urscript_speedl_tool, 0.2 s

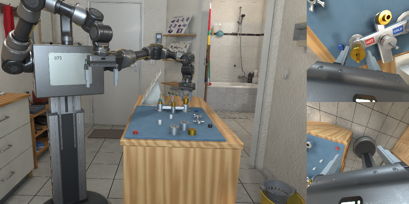R -216 148 1031, 0 100 0, -87 0 -49, 110. L 239 336 1673, 0 100 0, -79 0 62, 51. Base. Camera 1292, 1 21 98, 100 -3 0

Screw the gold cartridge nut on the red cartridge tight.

speedl(in_tool([0.000, 0.000, 0.000, 0.00, 0.00, 0.00]), a=5) # right
rq_move(0) # right
speedl(in_tool([0.000, 0.000, 0.000, 0.00, 0.00, 0.04]), a=5) # left
rq_move(138) # left
set_base([0.000, 0.000, 0.00])
